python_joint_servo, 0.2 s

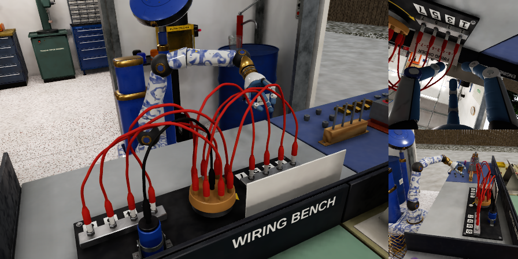R joints -65 10 -4 82 -58 69 1, 479 345 188, 86 -10 -49, 20 97 15, 38, tips 0 -27 146, 23 14 147, -23 13 146. Torso joints 267. Base. Camera 1258 -283 592, -82 36 -45, 42 91 -4
arm.servo_j([-1.129, 0.181, -0.071, 1.438, -1.020, 1.202, 0.013])
arm.gripper.move(0.038)
arm.move_thumb(0.000, -0.027, 0.146)
arm.move_index(0.023, 0.014, 0.147)
arm.move_middle(-0.023, 0.013, 0.146)
torso.move(0.267)
base.move(0.000, 0.000, 0.000)

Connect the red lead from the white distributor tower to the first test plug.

finish()
